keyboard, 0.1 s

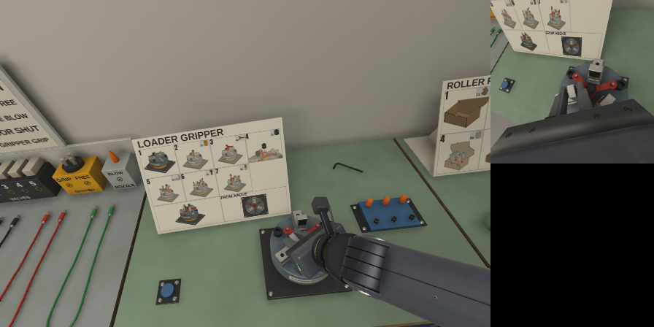R 58 531 257, -37 74 56, 83 0 56, 20. Base. Camera 683, -7 72 69, 100 10 0

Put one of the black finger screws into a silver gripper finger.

> r5
